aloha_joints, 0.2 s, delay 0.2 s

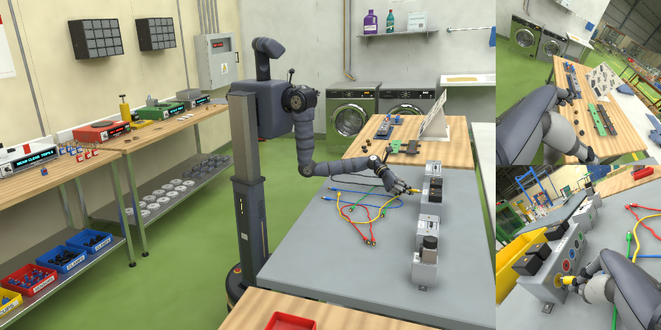R joints -2 0 53 99 -58 -64 139, 221 -688 48, 30 -81 -50, -94 -35 0, 0, tips 12 48 123, 21 41 122, 8 55 127, -10 43 57, -22 42 52. L joints 47 25 -42 140 18 -90 114, 480 5 386, 38 -81 -45, -91 -42 -2, 96, tips 15 12 123, 21 -106 124, 4 -106 125, -13 -107 122, -28 -104 102. Torso joints 791. Base. Camera -1370 -1366 778, 64 69 -33, 71 -70 -8
[0.822, 0.429, -0.742, 2.436, 0.313, -1.567, 1.995, 1.00, 0.015, 0.012, 0.123, 0.021, -0.106, 0.124, 0.004, -0.106, 0.125, -0.013, -0.107, 0.122, -0.028, -0.104, 0.102, -0.036, -0.006, 0.926, 1.729, -1.012, -1.122, 2.432, 0.00, 0.012, 0.048, 0.123, 0.021, 0.041, 0.122, 0.008, 0.055, 0.127, -0.010, 0.043, 0.057, -0.022, 0.042, 0.052, 0.791, 0.000, 0.000, 0.000]

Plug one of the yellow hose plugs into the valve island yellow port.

[0.822, 0.428, -0.743, 2.434, 0.312, -1.568, 1.995, 1.00, 0.015, 0.012, 0.123, 0.021, -0.106, 0.124, 0.004, -0.106, 0.125, -0.013, -0.107, 0.122, -0.028, -0.104, 0.102, -0.034, -0.002, 0.927, 1.724, -1.012, -1.119, 2.435, 0.00, 0.019, 0.077, 0.106, 0.019, 0.032, 0.117, 0.004, 0.035, 0.115, -0.010, 0.043, 0.057, -0.022, 0.042, 0.052, 0.791, 0.000, 0.000, 0.000]
